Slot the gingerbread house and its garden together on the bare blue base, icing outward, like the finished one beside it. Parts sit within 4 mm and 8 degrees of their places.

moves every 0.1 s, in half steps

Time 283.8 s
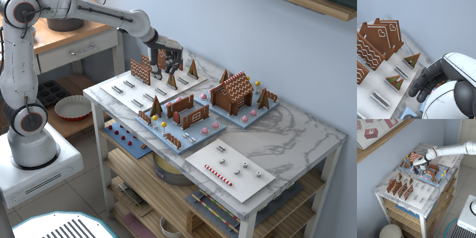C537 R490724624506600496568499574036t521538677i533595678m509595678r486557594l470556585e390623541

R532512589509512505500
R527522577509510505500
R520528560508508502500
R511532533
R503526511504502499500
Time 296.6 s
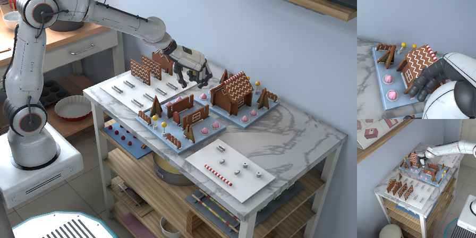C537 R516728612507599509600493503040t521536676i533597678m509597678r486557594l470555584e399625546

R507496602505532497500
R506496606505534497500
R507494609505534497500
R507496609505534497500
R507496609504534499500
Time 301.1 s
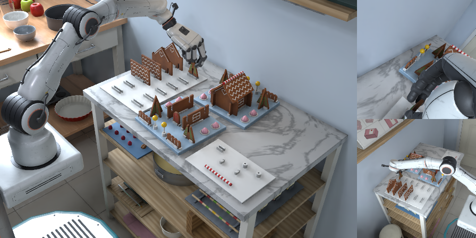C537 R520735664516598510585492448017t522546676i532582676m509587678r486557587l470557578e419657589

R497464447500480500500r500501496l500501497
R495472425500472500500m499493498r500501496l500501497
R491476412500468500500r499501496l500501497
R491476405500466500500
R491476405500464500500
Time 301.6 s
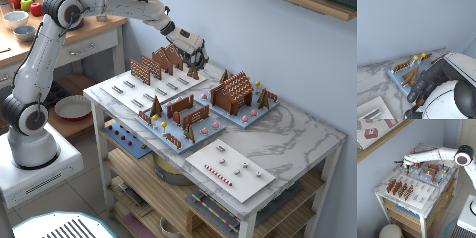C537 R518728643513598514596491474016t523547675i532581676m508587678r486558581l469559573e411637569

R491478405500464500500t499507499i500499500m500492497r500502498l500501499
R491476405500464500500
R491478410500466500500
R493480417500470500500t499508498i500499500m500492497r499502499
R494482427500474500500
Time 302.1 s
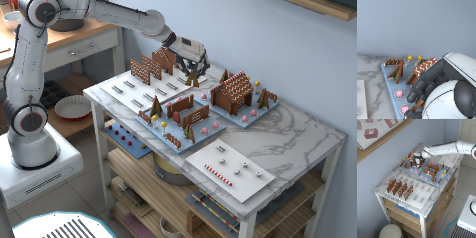C537 R517723619509598517599490506015t522547676i532580676m509586678r486561579l469560572e400626548

R495484440500478500500
R495486448500480500500
R495488455500482500500
R497488460500484500500t498509497i500499500m500491497
R497490462500486500500
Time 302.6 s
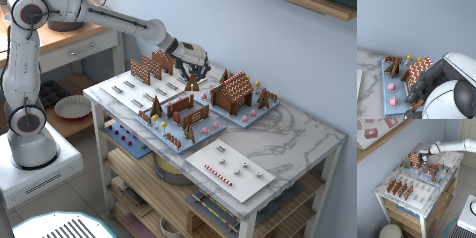C537 R516719607507598519597489524015t522547676i532579676m509587678r485561579l469560572e394623540

R497490462500486500500
R495490461500486500500
R495490461500484500500
R494490457499482502500
R495488453499482502500
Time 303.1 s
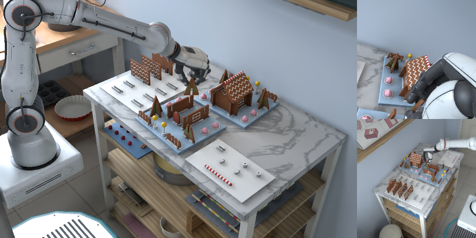C537 R515717595504598519592489538015t522547676i532579676m509586679r485561579l469560572e392623537

R497486447500480500500
R495486440501476498500
R493484431500472500500
R493482425500470500500
R493482417500466500500
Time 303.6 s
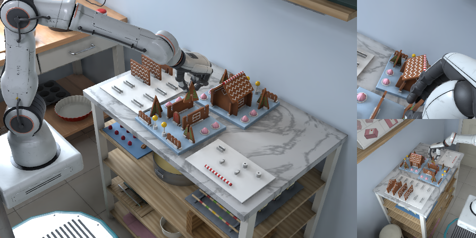C537 R514713577500598520580487559015t522547676i532579676m509586679r485561579l469560572e392623533

R493484410500464500500
R493492410499464502500
R492502414499466502500
R493520427498472501500
R494536444497478503500
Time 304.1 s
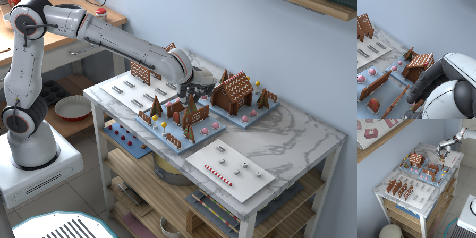C537 R513713555496598520558486580015t522547676i532579676m509586679r485561579l469560572e401625528

R496540470499486504500
R499536489
R498520499
hold
R498500501498500499500
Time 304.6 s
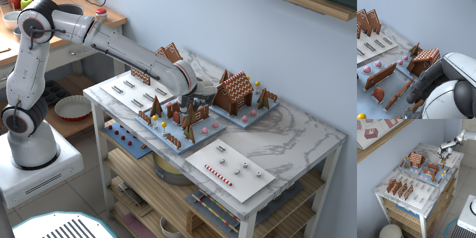C537 R512720553494598519555487582015t522547676i532579676m509586679r485561579l469560572e407627526

R498500499
hold
R496502499498500499500
R496506501498498499500
R497508503
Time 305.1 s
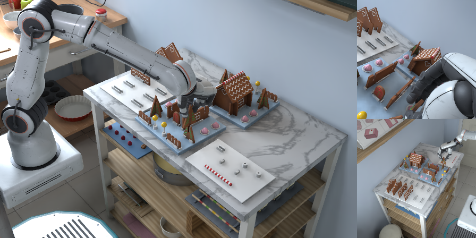C537 R512721553494598518554488583015t522547676i532579676m509586679r485561579l469560572e406627527

R498510501
R498510499
R498510499498500499500
R498510501
R498508501
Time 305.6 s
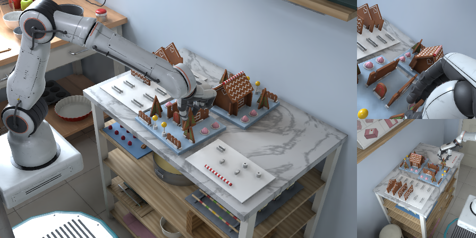C537 R512724553494598517554489583015t522547676i532579676m509586679r485561579l469560572e407627527

R498508499
R498508499t498508498m499490496
R498510499
R498508499
R498508499
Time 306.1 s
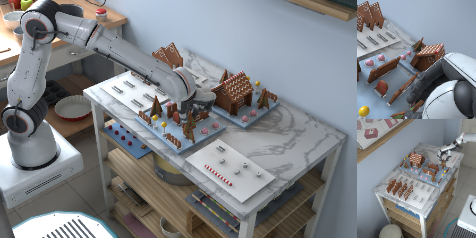C537 R512727553494598517554489583015t522546676i532579676m509586678r485561579l469560572e408627526

R499510502
R499510502
R498510499
R498510499
R498510501
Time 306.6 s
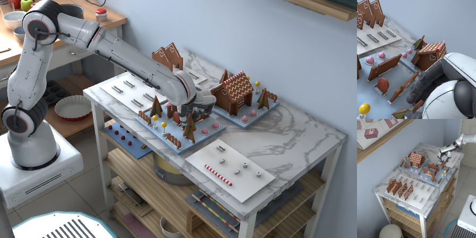C537 R512730553494598517554489583015t522546676i532579676m509586678r485561579l469560572e410628526

R498508501
R498508499
R498508499
R498510499
R498510499
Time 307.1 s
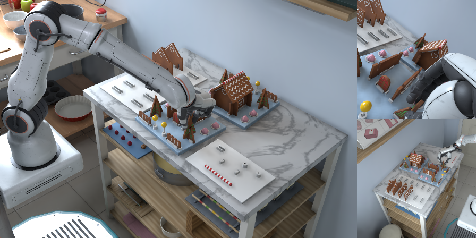C537 R512733553494598517554489583015t522546676i532579676m509586678r485561579l469560572e411628526

R498508499
R498508501
R499508502
R500510500
R498510499
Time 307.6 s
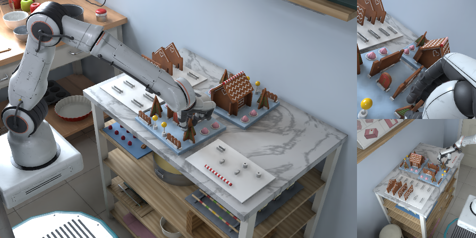C537 R512736553494598517554489583015t522546676i532579676m509586678r485561579l469560572e412629526

R498510499
R498508499
R498508499
R498508501
R498506501
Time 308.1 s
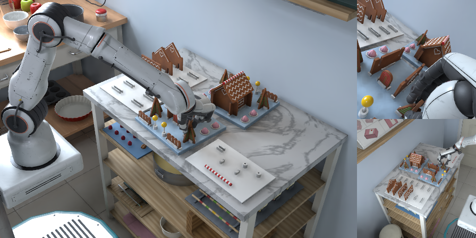C537 R512738553494598517554489583015t522546676i532579676m509586678r485561579l469560572e413629526

R498498499
hold
hold
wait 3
R498500501t499507498m500492497
Rt500503499m500497499
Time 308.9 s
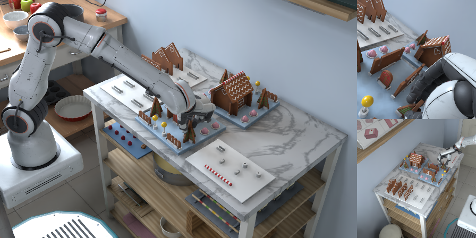C537 R512738553494598517554489583015t522546676i532579676m509586678r485561579l469560572e413629526

Rt500499500m500501500
Rt500499500i500502500m500501500
Rt500498500i500503500m500502500
Rt500498500i500503500m500502500
Rt499495500i500507501m500506500r500499501l500499501
Rt499492500i501511501m500509499r500498506l501497504
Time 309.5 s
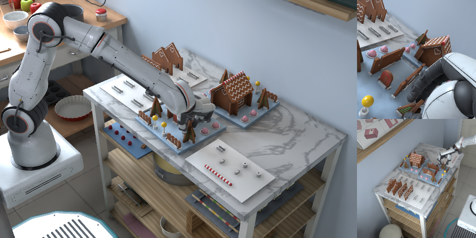C537 R512738553494598517554489583023t522542676i533583677m509590679r485561580l469559573e413629526

Rt500494500i501511501m500506499r500498505l502496506
Rt500498500i501508501r500498509l501499506
R498496499l501499504
R498486499r500500505
R498472499r500500503l500500502
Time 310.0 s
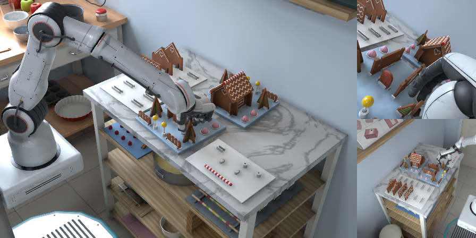C537 R512737553494598517554489583037t521537676i534594678m509596678r486558590l469556580e412629526

R498460499r500500503l500500502
R500456500l501500502
R500460500r500499502l501500502
R498470501l501500502
R498484501
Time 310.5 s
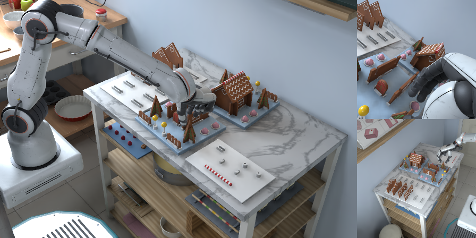C537 R512727553495598517554489583037t521537676i534595678m509596678r486557593l470556583e408627526

hold
Rl500500501
hold
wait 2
R498498501
R497498503
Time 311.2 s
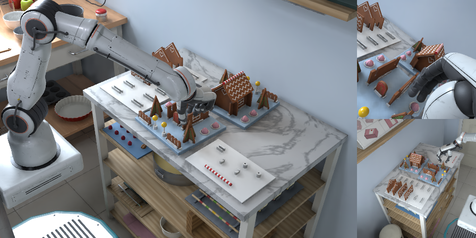C537 R512726553494598517554489583037t521537676i534595678m509596678r486557594l469556585e408627526

R497498503
hold
hold
R495498511500496500500t500496500i500505500m500504500
R492498527501492498500t500490500i500511500m500510500
R489496545501486496500t500485500i500515500m500515500
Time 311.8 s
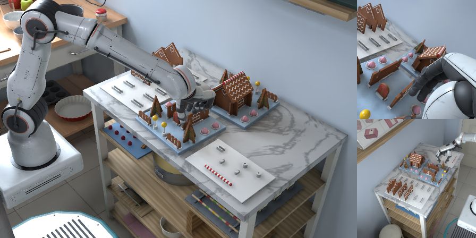C537 R511726555494598517553489584041t521536676i534597678m509598678r486557594l469556585e408627527

R485494556499482496500t500483500i500517500m500517500
R483494570497478495500t500482500i500517500m500517500
R482492580499476496500t500482500i500518500m500517500
R482492582499474496500t500482500i500518500m500517500
R482492582499474496500t500482500i500517500m500518500
